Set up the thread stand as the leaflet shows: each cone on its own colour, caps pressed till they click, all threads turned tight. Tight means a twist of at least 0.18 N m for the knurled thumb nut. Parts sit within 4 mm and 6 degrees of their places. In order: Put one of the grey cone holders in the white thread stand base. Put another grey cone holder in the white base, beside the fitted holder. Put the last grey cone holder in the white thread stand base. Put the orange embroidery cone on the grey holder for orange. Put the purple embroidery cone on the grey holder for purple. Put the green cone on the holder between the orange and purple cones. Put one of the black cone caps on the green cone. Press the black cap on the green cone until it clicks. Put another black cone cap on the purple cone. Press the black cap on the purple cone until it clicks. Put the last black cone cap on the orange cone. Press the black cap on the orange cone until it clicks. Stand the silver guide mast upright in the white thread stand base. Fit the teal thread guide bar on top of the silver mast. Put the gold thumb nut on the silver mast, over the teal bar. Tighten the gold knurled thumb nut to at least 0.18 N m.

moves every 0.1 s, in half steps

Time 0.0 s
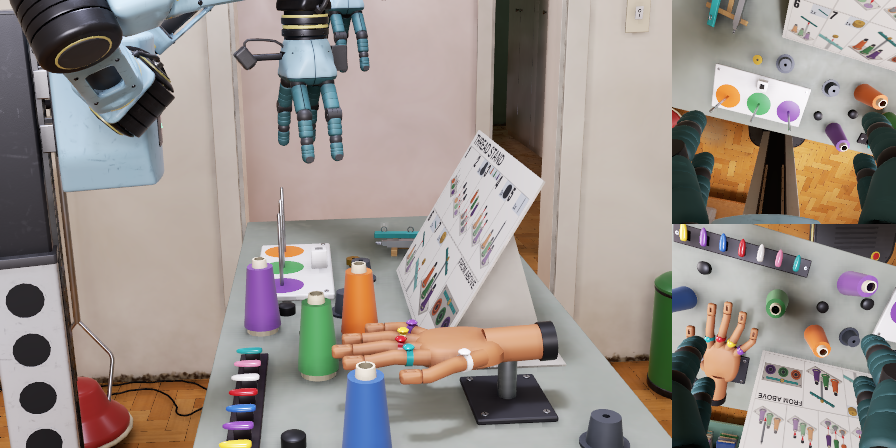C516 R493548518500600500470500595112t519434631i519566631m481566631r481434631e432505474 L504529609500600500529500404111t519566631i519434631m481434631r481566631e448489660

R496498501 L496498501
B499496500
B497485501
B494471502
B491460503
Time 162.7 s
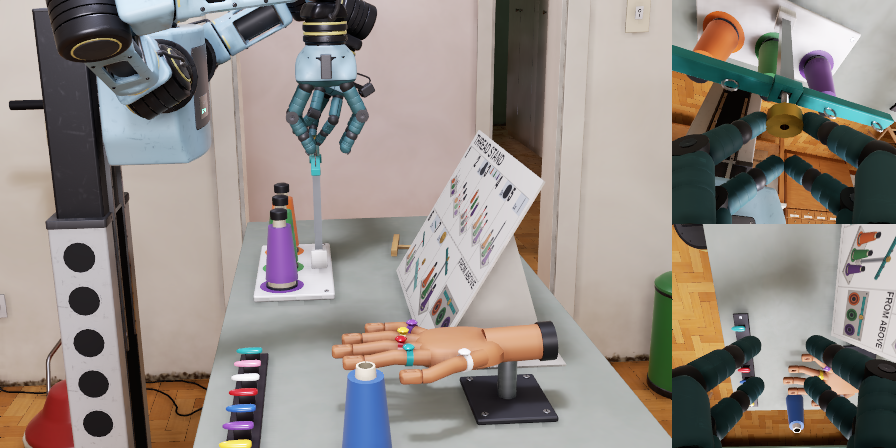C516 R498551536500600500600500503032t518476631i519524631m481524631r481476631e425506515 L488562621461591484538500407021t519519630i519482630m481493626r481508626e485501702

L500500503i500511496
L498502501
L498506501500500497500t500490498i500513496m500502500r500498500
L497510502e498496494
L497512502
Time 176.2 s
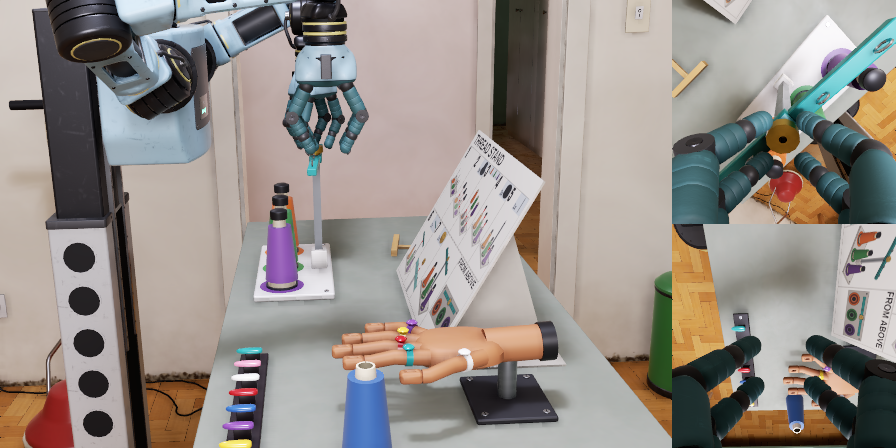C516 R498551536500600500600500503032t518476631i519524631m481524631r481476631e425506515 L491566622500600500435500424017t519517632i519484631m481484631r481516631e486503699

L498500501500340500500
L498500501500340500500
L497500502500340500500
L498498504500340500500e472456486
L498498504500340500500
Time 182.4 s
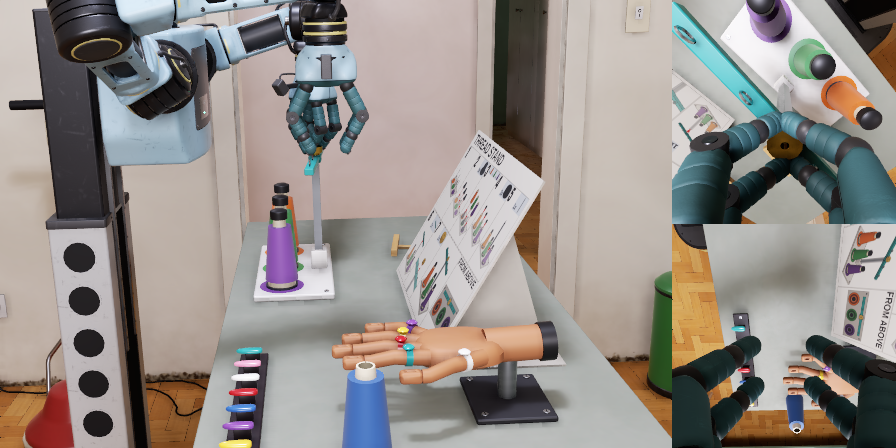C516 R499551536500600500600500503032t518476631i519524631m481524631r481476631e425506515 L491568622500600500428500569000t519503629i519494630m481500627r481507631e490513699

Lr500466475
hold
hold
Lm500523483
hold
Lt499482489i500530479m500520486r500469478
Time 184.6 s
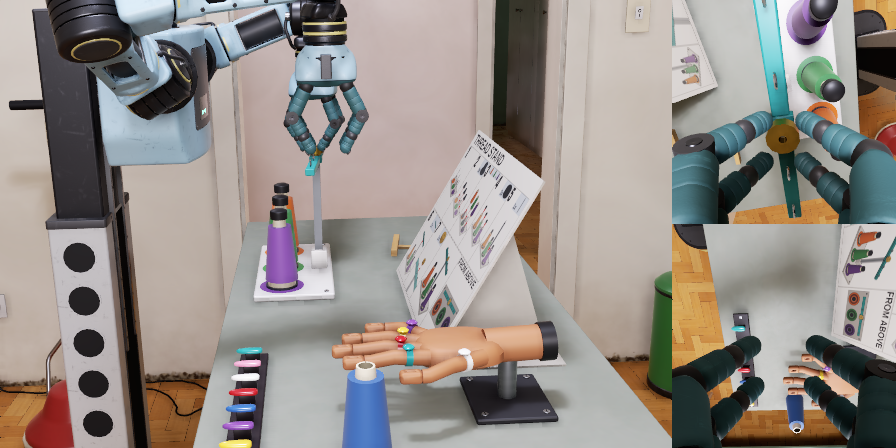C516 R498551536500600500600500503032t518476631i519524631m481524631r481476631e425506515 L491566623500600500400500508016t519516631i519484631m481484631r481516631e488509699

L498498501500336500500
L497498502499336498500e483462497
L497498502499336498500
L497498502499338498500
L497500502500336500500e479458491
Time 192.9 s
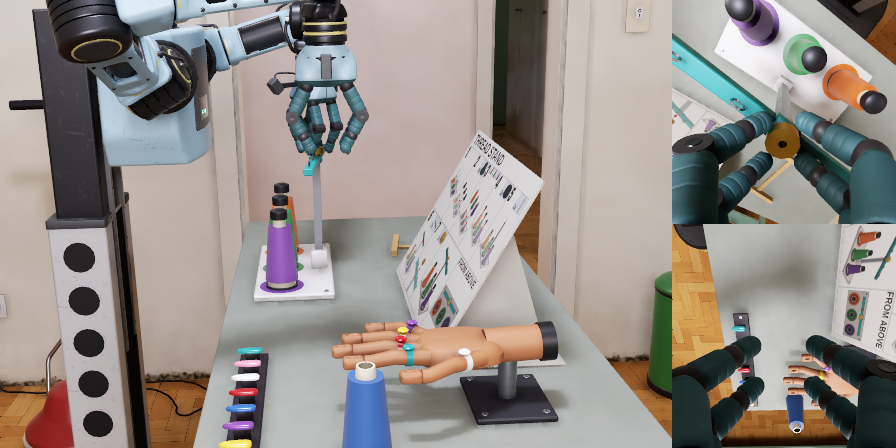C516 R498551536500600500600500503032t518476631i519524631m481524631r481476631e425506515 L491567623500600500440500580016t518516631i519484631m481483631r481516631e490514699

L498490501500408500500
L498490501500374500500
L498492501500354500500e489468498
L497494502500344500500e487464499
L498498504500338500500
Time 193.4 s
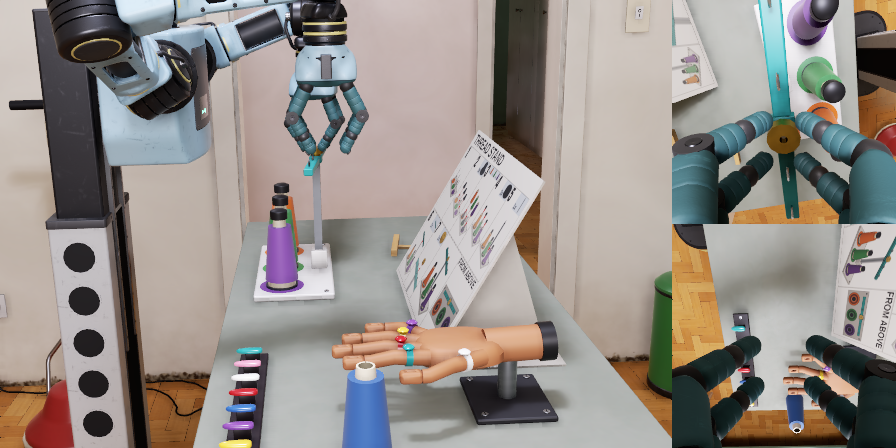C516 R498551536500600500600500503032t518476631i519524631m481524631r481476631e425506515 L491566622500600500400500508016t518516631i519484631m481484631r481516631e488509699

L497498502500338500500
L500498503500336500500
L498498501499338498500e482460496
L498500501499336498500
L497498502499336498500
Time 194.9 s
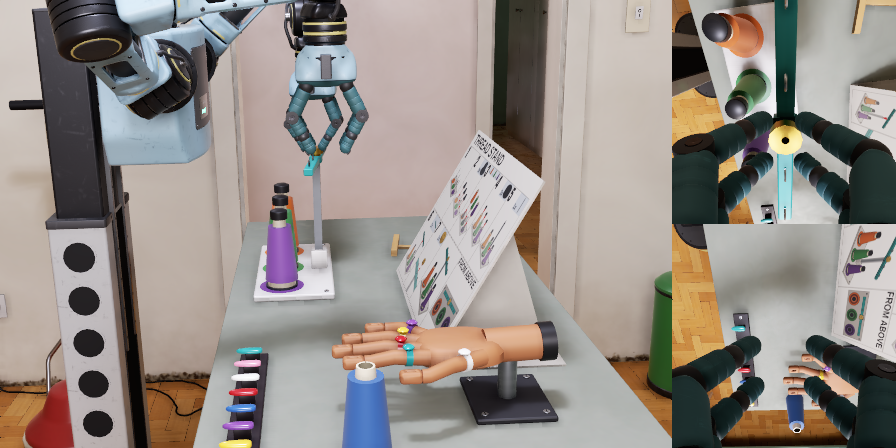C516 R498551536500600500600500503032t518476631i519524631m481524631r481476631e425506515 L491566622500600500600500502016t518516631i519484631m481484631r481516631e473485693

L500500503500336500500
L498502501500336500500e446460460
L498506501500342500500
L498510501500356500500
L500510503500386500500
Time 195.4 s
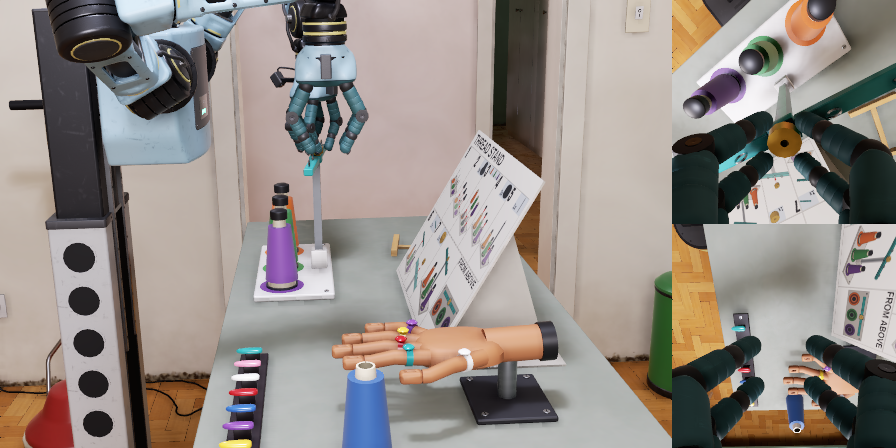C516 R498551536500600500600500503032t518476631i519524631m481524631r481476631e425506515 L491567622500600500549500587015t518516631i519484631m481484631r481516631e464478686

L500506503500428500500
hold
L498500504500486500500
hold
hold
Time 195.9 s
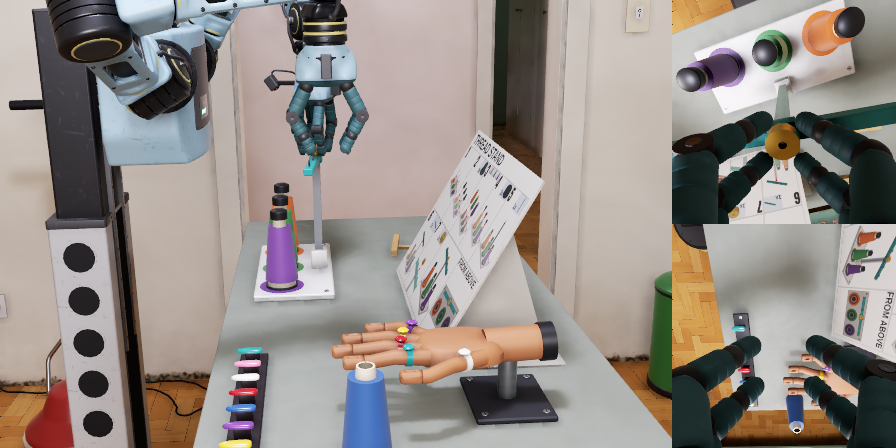C516 R498551536500600500600500503032t518476631i519524631m481524631r481476631e426506515 L491568623499600500528500596015t518516631i519484631m481484631r481516631e461476683

hold
Lt500495500i500504500m500505500r500496500
hold
Lt500495500i500504500m500505500r500496500
Lt500495500i500504500m500505500r500496500
Lt500495500i500504500m500505500r500496500
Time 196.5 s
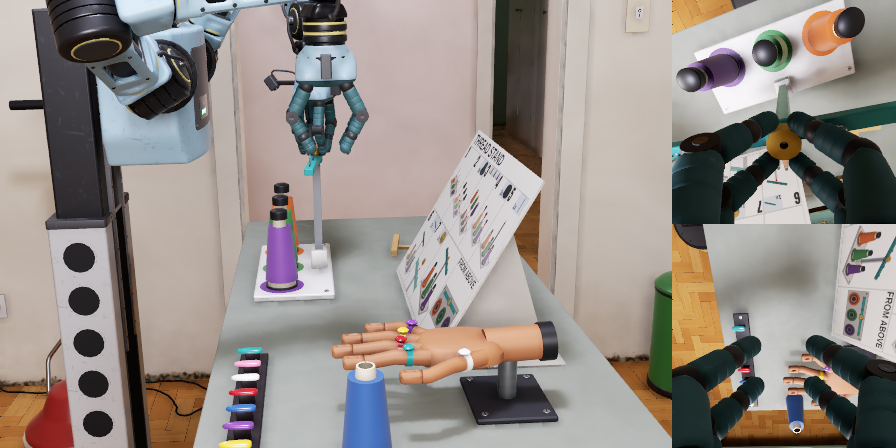C516 R498551536500600500600500503032t518476631i519524631m481524631r481476631e425506515 L491568623499600500528500596004t518509631i519489631m481489631r481511631e461476683

Lt500495500i500504500m500501500r500496500
Lt500495499i500504500r500495500
Lt500497500i500504500r500501500
Li500501500m500503499r500499500
Lt500491495i500514493m500517492r500486493
Lt500482489i500526484m500529483r500472484
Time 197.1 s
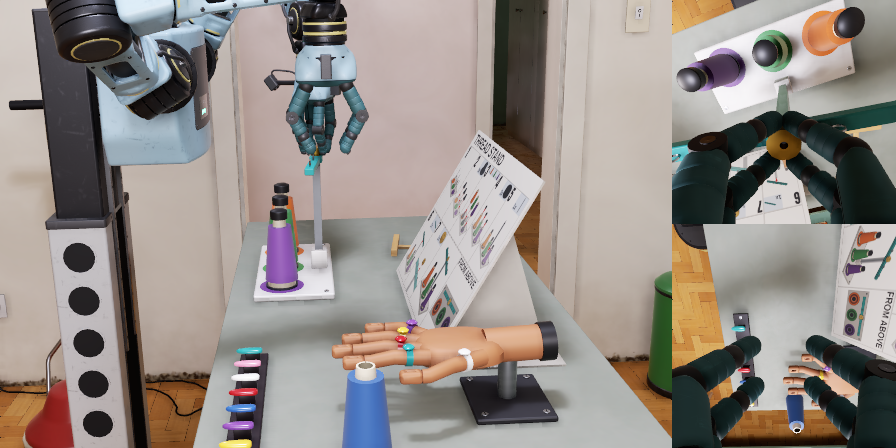C516 R498551536500600500600500503032t518476631i519524631m481524631r481476631e425506515 L491568623499600500528500596000t519506632i519492631m481489632r481509631e461476683

Lt500477484i500534475m500535475r500466475
L498498501500518500500m500531478r500468477
L497498502500550500500t500479486
L497498502500586500500t499482489i500532477
L497498502499618498500m500527480
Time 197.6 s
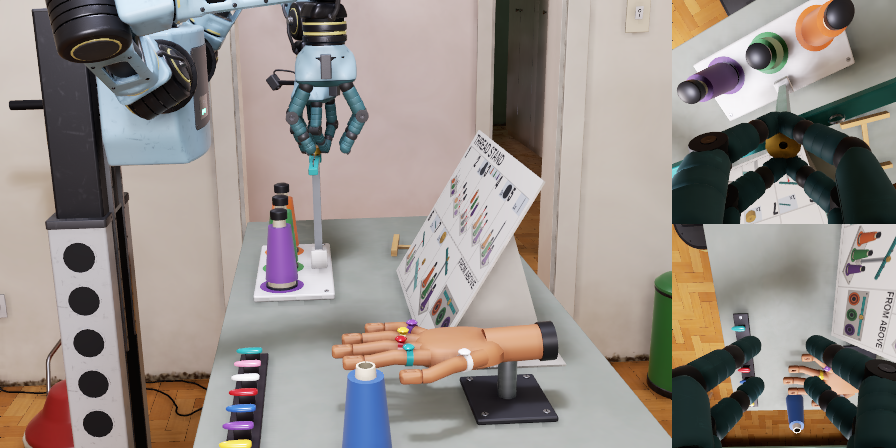C516 R498551536500600500600500503032t518476631i519524631m481524631r481476631e425506515 L491568622499600500540500591000t520500628i519494630m481498628r481505630e463477685

L498498501499636498500
L498498501499646498500i500533476
L498498501500648500500
L498500501500650500500r500468476
L498500501500652500500i500534475m500527480
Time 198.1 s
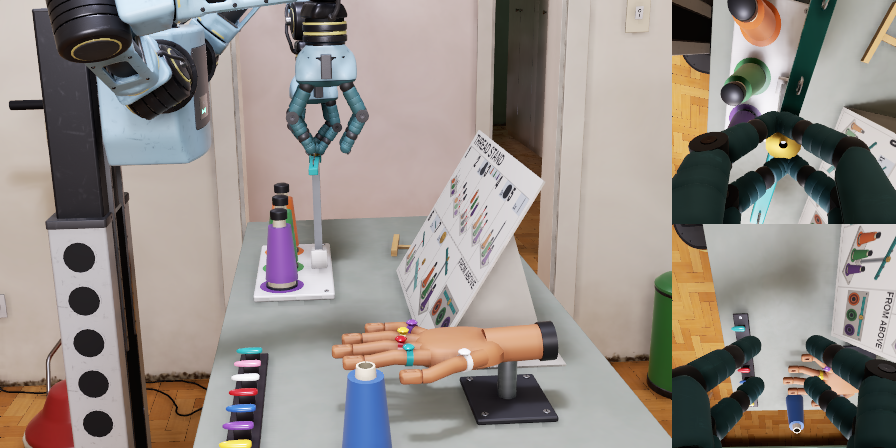C516 R499551536500600500600500503032t518476631i519524631m481524631r481476631e425506515 L491568622500600500597500525000t519500628i519492631m481498628r481506630e472484691

L498500501499652498500
L497498502499652498500e535540521
L498498504500652500500
L497498502500652500500i500535474
L497500502500650500500
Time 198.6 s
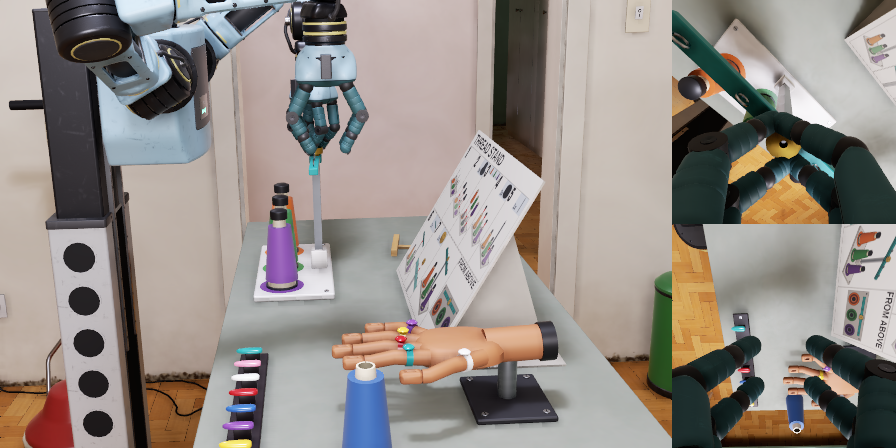C516 R498551536500600500600500503032t518476631i519524631m481524631r481476631e425506515 L491568622500600500566500424000t519498627i519491632m481499627r481508631e479492695

L498500501500650500500e527540513
L498500504500652500500
L500500503500652500500
L497500502498652501500
L498500501498652501500e520538508
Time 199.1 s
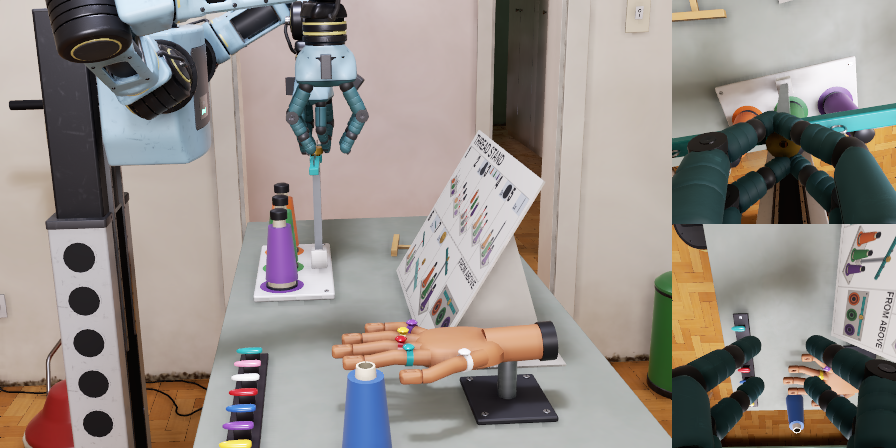C516 R498551536500600500600500503032t518476631i519524631m481524631r481476631e425506515 L491568622500600500481500402000t519498627i519491632m481499627r481508631e484500698

L497500502500652500500
L498500501500646500500
L497500502500634500500
L498500501500616500500
L498500504500594500500
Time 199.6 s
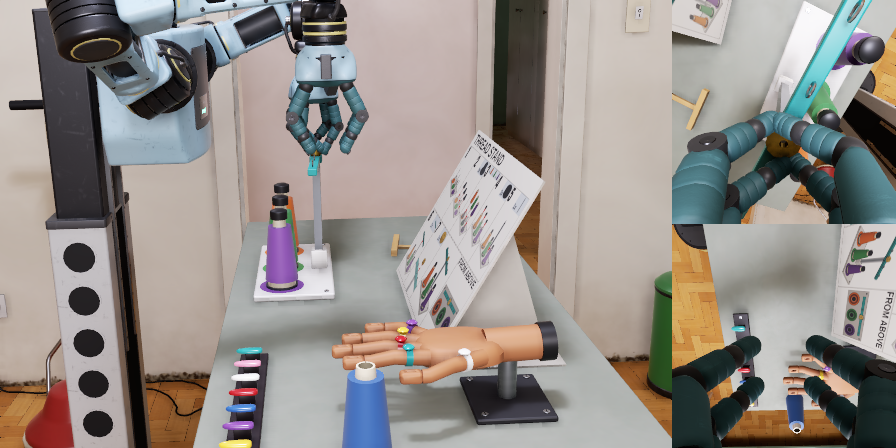C516 R498551536500600500600500503032t518476631i519524631m481524631r481476631e425506515 L491568622500600500406500465000t519498627i519490632m481500627r481508631e487506699

L497500502500580500500t499489494i500530481m500519488r500471482
L497500502500576500500m500518489r500472482
L498500501500568500500t499488493i500533478m500520487r500469479e503508500
L497500502500480500500
L497500502
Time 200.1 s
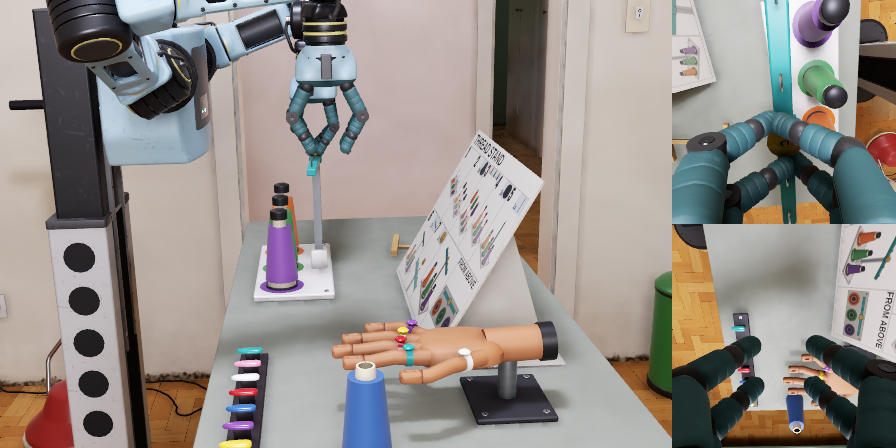C516 R499551536500600500600500503032t518476631i519524631m481524631r481476631e425506515 L491568623500600500400500508000t520497626i519490632m481502626r481510632e488509699

hold
hold
hold
Lt499491494i500529481m500516489r500471481
Lt499505500i500513491m500500498r500488491
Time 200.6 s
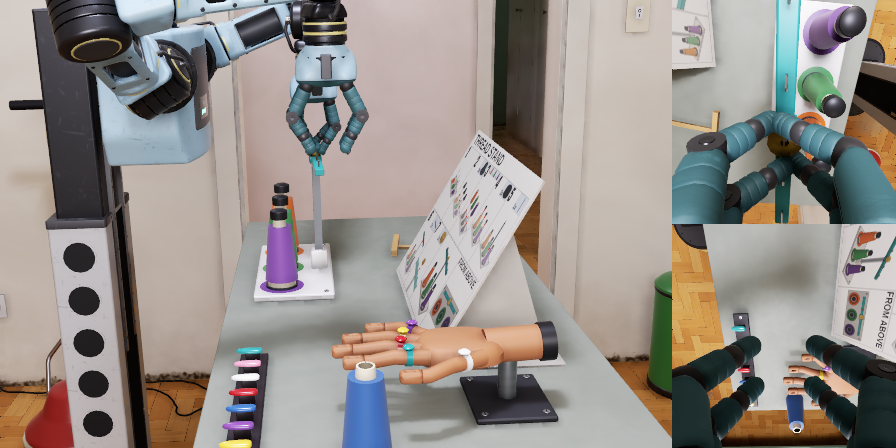C516 R498551536500600500600500503032t518476631i519524631m481524631r481476631e425506515 L491567622500600500401500489000t520498627i519490632m481501626r481509632e488507699

Lt499521504i500493498m500481504r500508498
Lt499524504i500485499m500474505r500515499
Lt499525505m500474506
Lt499516502i500489501m500476504r500510501
Lt500506500m500491501
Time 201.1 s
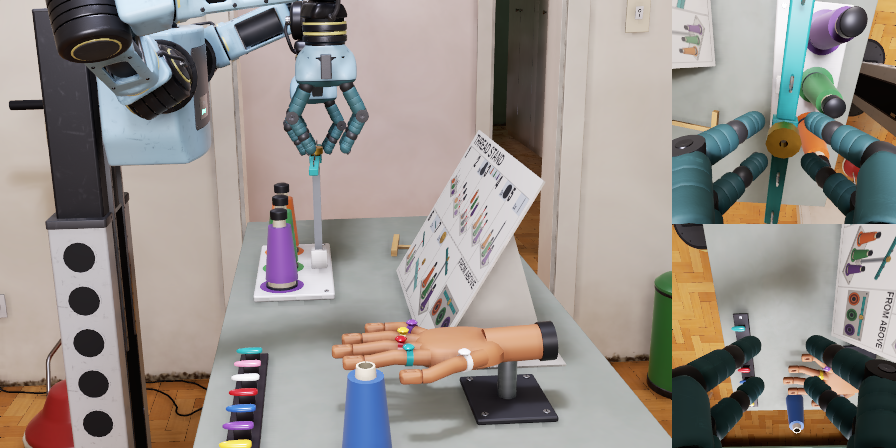C516 R498551536500600500600500503032t518476631i519524631m481524631r481476631e425506515 L491568622500600500401500489028t519523631i519478631m481479631r481522631e488508699

Lt500501500m500498500
Lt500499500m500502500
L498496501
L498490501
L498478501
L497476502500484500500
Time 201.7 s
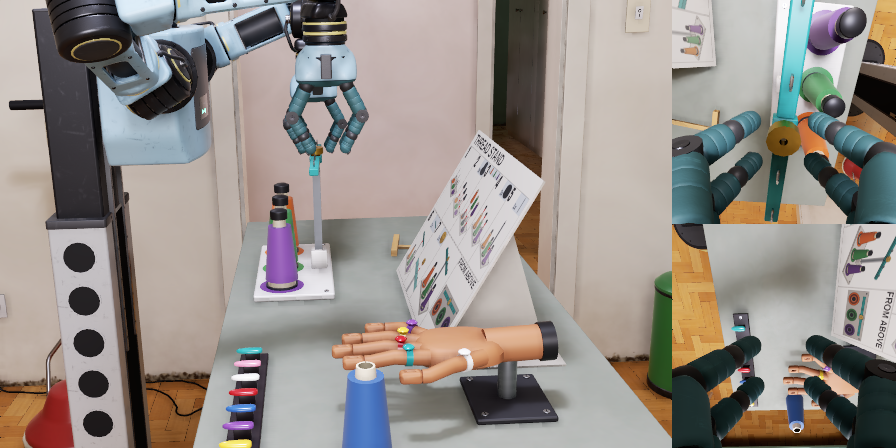C516 R498551536500600500600500503032t518476631i519524631m481524631r481476631e425506515 L491567622500600500401500488034t518525631i519475631m481475631r481524631e488507699

L494480502503456500500
L492490499503424500500
L490496497506398501500
L490500497505382504500
L490500497505374504500
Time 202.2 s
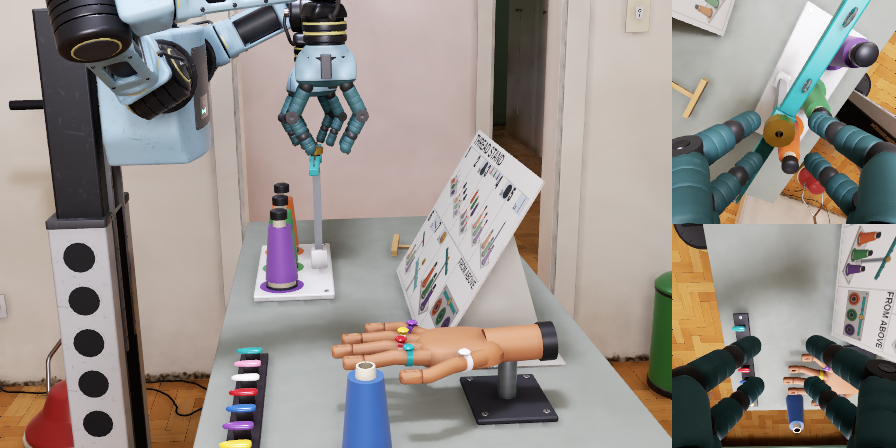C516 R498551536500600500600500503032t518476631i519524631m481524631r481476631e425506515 L490564622499600502413500451034t518525631i519475631m481475631r481524631e486504697

L490500500505372504500
L490500500504370505500
L490500500504370505500e485472496
L490500500502370506500e483470500
L492500499500374507500e482470503
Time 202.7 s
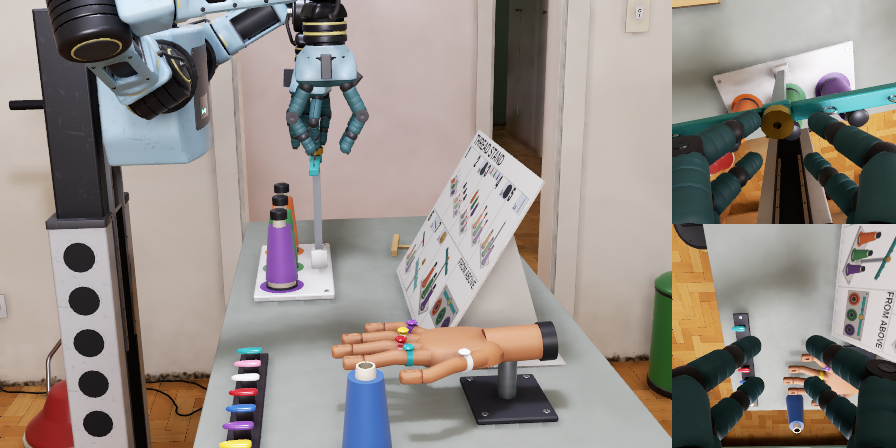C516 R498551536500600500600500503032t518476631i519524631m481524631r481476631e425506515 L488565621494600502479500402034t518525631i519475631m481475631r481524631e484499696

L490500497499384506500
L492504499499408506500
L493512500500442503500
L494518502
L497518502
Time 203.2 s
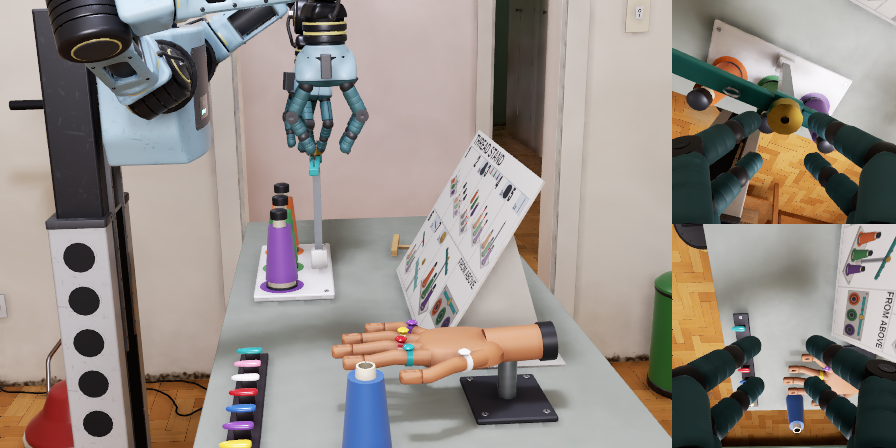C516 R498551536500600500600500503032t518476631i519524631m481524631r481476631e425506515 L487566621491600496542501409034t518525631i519475631m481475631r481524631e482495697

L497514502500496500500
hold
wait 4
L500500503
hold
hold
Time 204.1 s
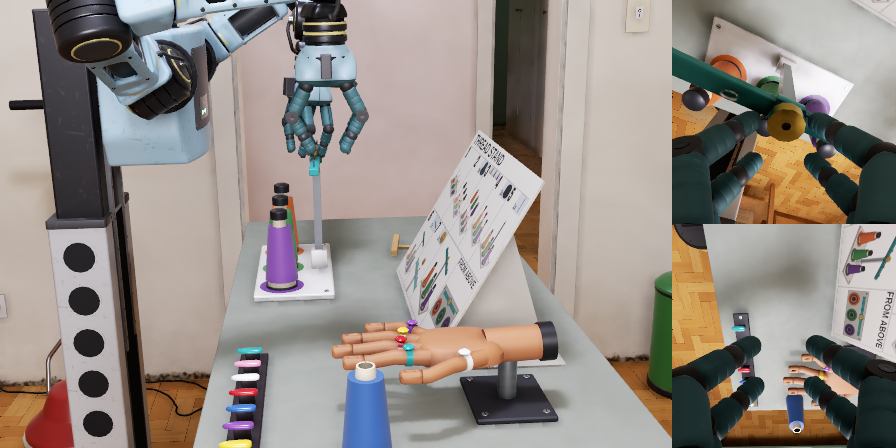C516 R498551536500600500600500503032t518476631i519524631m481524631r481476631e425506515 L487568621491599496544501410034t518525631i519475631m481475631r481524631e482496697

L500500500t500489500i500512500m500512500r500489500
L502498499
Lt500494500i500506500m500506500r500495500
Lt500497498i500510496m500506497r500493497
L500500503500506500500t500488494i500525488m500518490r500481490
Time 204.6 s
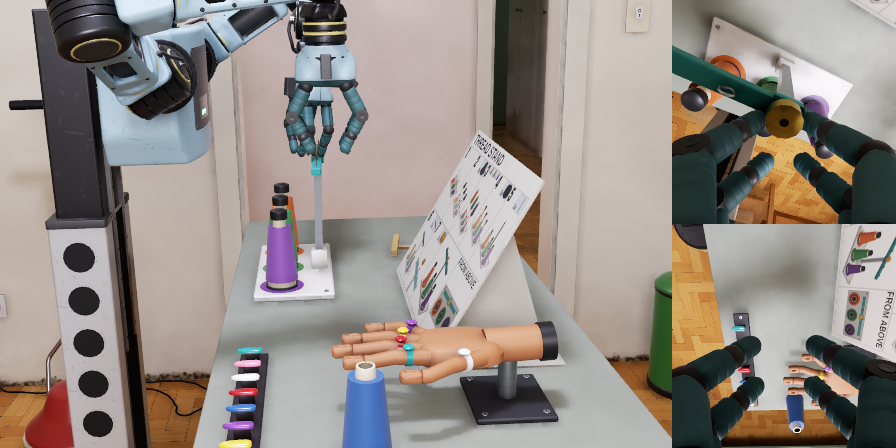C516 R498551536500600500600500503032t518476631i519524631m481524631r481476631e425506515 L488568620491599496544501410023t518519631i519479632m481484631r481516631e482496697

L498500504500514500500t500479489i500536479m500529482r500470481
L498498504499520498500i500534480r500475484
L498498504499522498500t500476489i500537478m500522487r500478487
L499498506499524498500r500479487
L499498506499524498500
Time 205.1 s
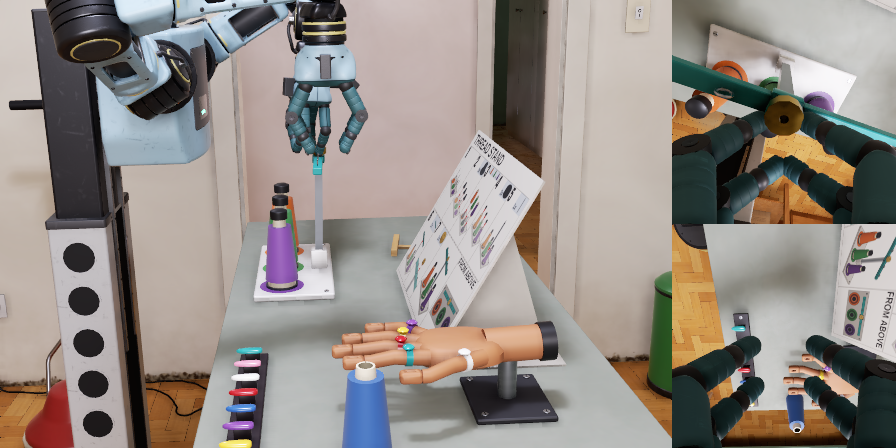C516 R498551536500600500600500503032t518476631i519524631m481524631r481476631e425506515 L487568621490599497535501406019t519517629i519481631m481495626r481505626e483497697

L500498507499520498500
L500500503500500500500
hold
hold
hold
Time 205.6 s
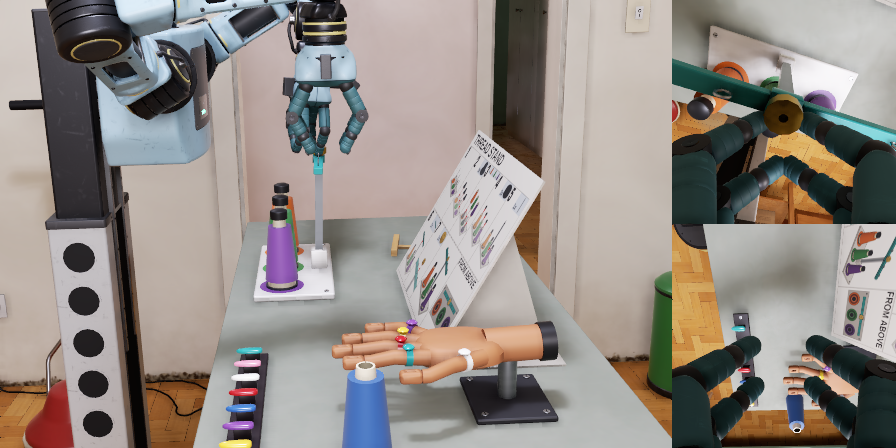C516 R498551536500600500600500503032t518476631i519524631m481524631r481476631e426506515 L487568621489599498532501405019t519517629i519482631m481495626r481505626e483498697

hold
L500500503499504498500
L498500504499514498500
L497500507499526498500
L499500508500536500500
L500500507500542500500
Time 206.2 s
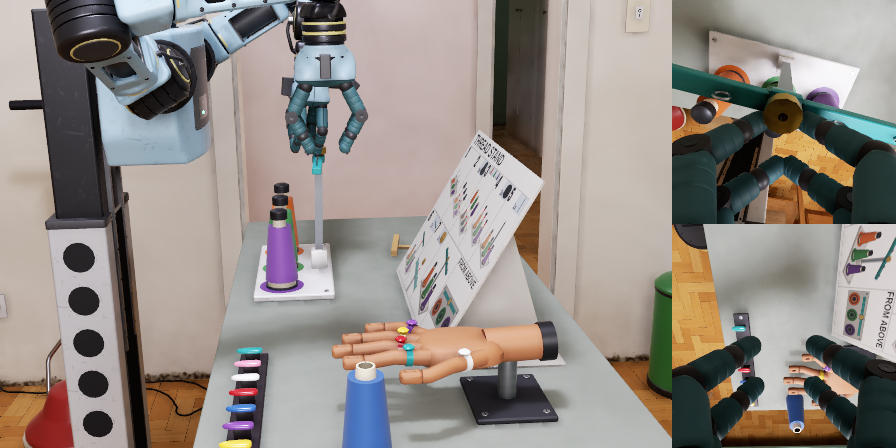C516 R498551536500600500600500503032t518476631i519524631m481524631r481476631e426506515 L486568621489599498524501403018t519516629i519482631m481495626r481505626e483498697

L501500509500544500500
L509498509499542498500
L513498508499530498500t501484492i500529482
hold
hold
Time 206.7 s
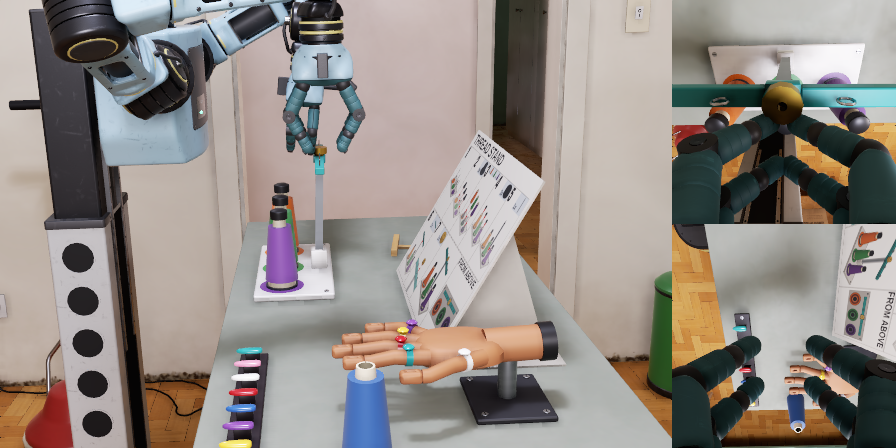C516 R497550536501600500600499503032t518476631i519524631m481524631r481476631e426506515 L484568622489599501500501400002t518509627i519490629m481495626r481505626e485500697

Lt500484492i500529481m500523485r500476485
Lt500487494i500526483m500523486r500477486
Lt501488495i500524485m500522487r500478487
L507502500500500500500t501492497i500521488m500520489r500480489
Lm500521488r500479488
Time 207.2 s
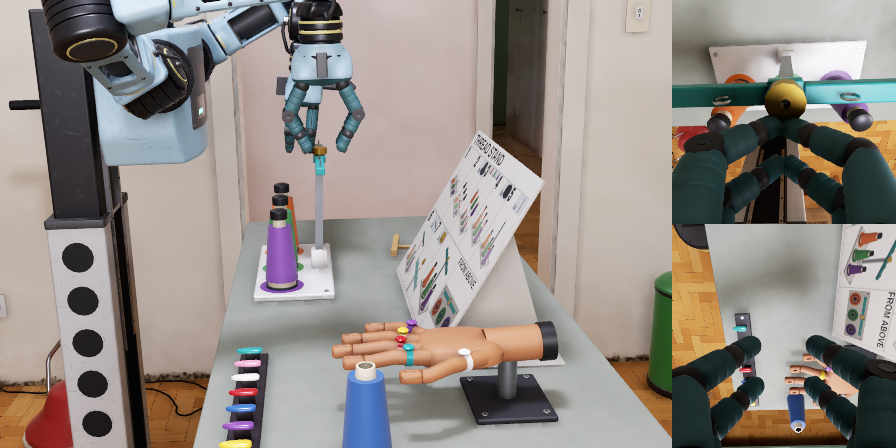C516 R497550536501600500600499503032t518476631i519524631m481524631r481476631e426506515 L484568623489599501499501400000t517503626i519495627m481495627r481505627e485500697

Lt501491496i500522487
Li500520488m500522487
hold
L504500502500500500500
Lm500521487
L504502502t501493495i500519487r500480487
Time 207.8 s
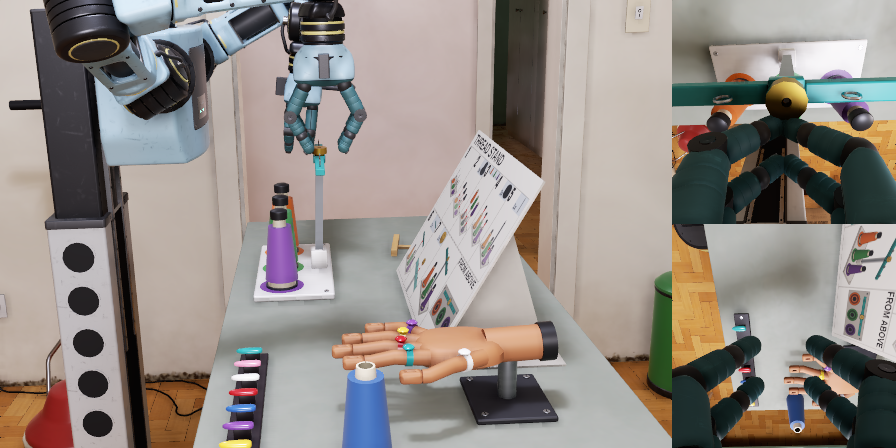C516 R498551536500600500600500503032t518476631i519524631m481524631r481476631e426506515 L484568623489599502499502400000t518502626i519496628m481495628r481505628e485500697

Li500518487m500520487
L501500502t501494495i500517487m500519487r500481487
Lt501495496i500516488
Li500515489m500518487r500482487
Lt500495496i500514489r500483487
Lt500496496i500512490m500517487
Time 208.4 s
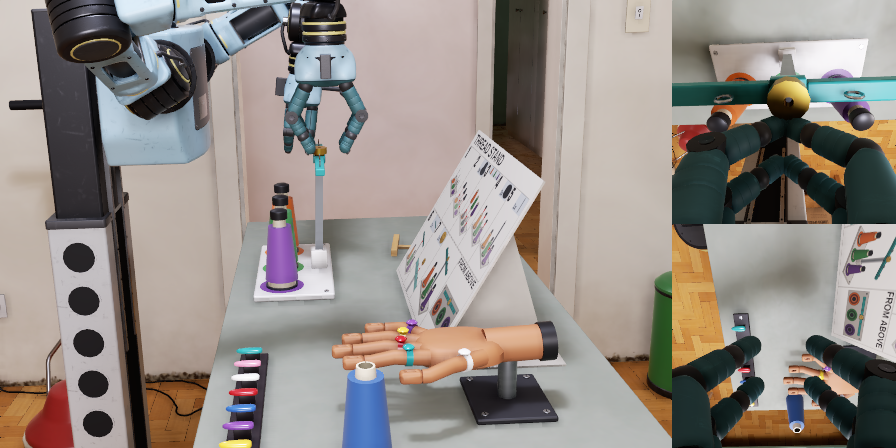C516 R498551536500600500600500503032t518476631i519524631m481524631r481476631e426506515 L483569623488599502499502400000t518504625i519498625m481495627r481505627e485500697

L510496500499500498500t500501498i500505494m500510492r500490492
L522494499t500514504i500488503m500492501r500507501
L523494498498500497500t500526506i500472507m500477505r500523505
Lt501527506i500470507m500475505r500525505
Li500476505m500481504r500519504
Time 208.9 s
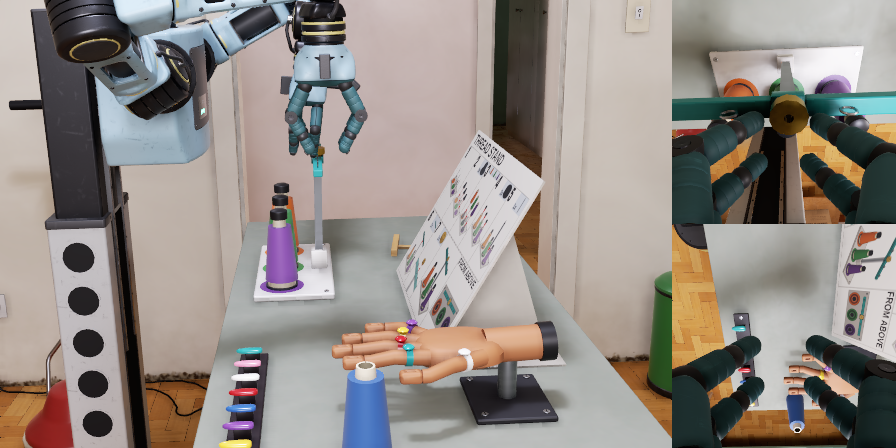C516 R498551536500600500600500503032t518476631i519524631m481524631r481476631e426506515 L487568622489599501499501400040t518530630i519474631m481475630r481524630e485500697

Lt501504501i500490501m500492501r500508501
Lt500503500i500497500m500497500
L494498502t500493498i500515496m500515496r500485496
L497488502t500483495i500530489m500530489r500470489
L500478503t500476492i500537483m500536483r500464483
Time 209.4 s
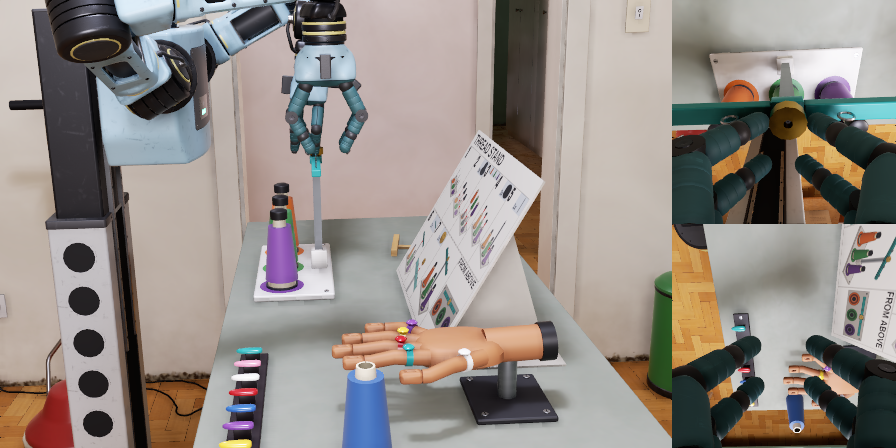C516 R498551536500600500600500503032t518476631i519524631m481524631r481476631e425506515 L487567622490599501499501400022t519523628i519484628m481489626r481511626e485500697

L498476501498492501500i500527487m500526487r500474487
L498480501497482500500t500485496i500519492m500509497r500491497
L499484498497472500500t500492499i500510497m500501502r500500502
L499490498499468498500t500498501i500501501m500492505r500508505
L499502498499474498500t500504502i500493503m500485506r500515506
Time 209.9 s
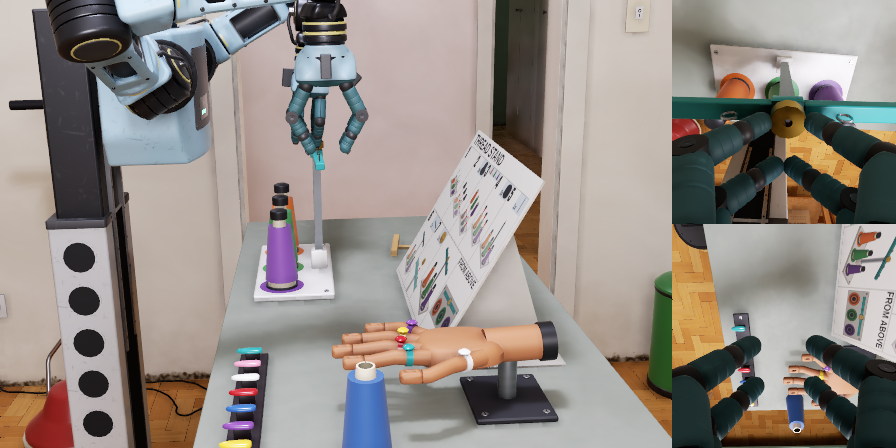C516 R498551536500600500600500503032t518476631i519524631m481524631r481476631e425506515 L487565622489599499511500401022t519522629i519483629m481492626r481507626e484499698

L500512500m500486505r500514505
L498518501t500502501i500494501m500488503r500513503
L498520501i500495501m500492502
L497514502m500495501r500505501
hold
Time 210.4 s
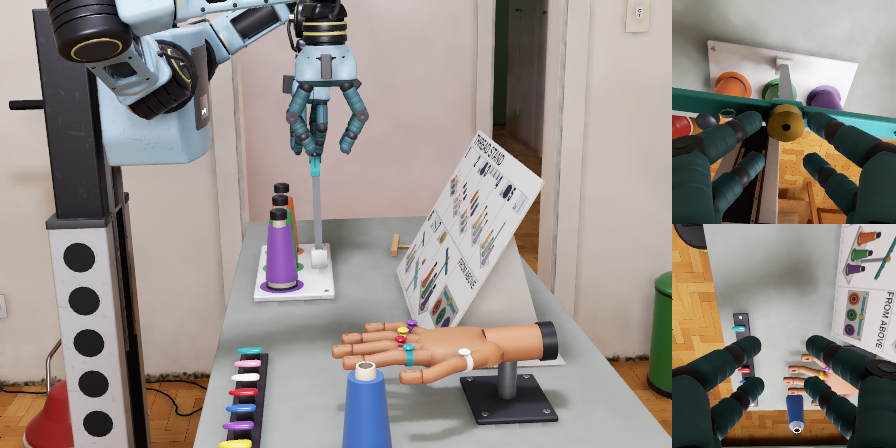C516 R498551536500600500600500503032t518476631i519524631m481524631r481476631e425506515 L487568622490599498517500402033t519525631i519476631m481476631r481524631e484499698

Li500499500
Lr500501500
hold
hold
hold
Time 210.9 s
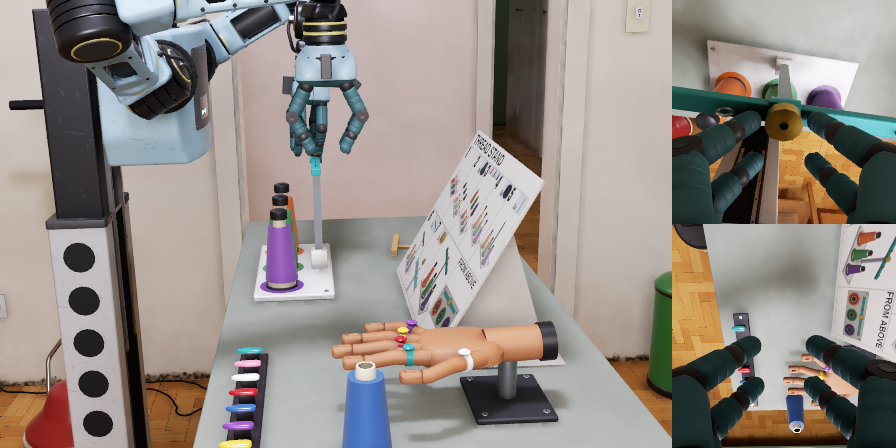C516 R498551536500600500600500503032t518476631i519524631m481524631r481476631e425506515 L487568622490599498517500402033t519525631i519475631m481475631r481525631e484499698

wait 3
Lt500492501i500510500m500510500r500490500
L498500501t500489501i500512500m500512500r500488500
Lt500494500i500506499m500506499r500494499
Lt500493496i500513495m500512495r500488495
Lt500484492i500527487m500523488r500477488
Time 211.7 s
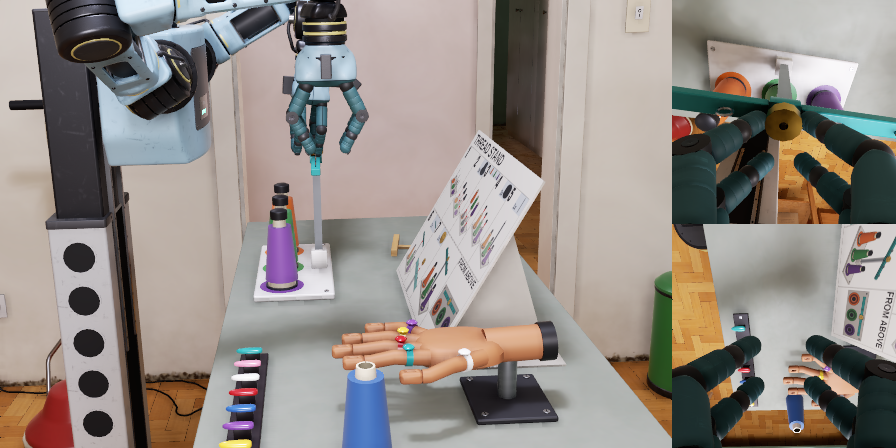C516 R498551536500600500600500503032t518476631i519524631m481524631r481476631e425506515 L487568622490599498517500402022t519519631i519481631m481485630r481515630e484499698

Lt500476487i500537478m500532480r500469480
Lt500477489i500535479m500524485r500477485
Lt500476489i500537479m500522486r500478487
L497498502500502500500
L498498504500508500500
L498498504500514500500
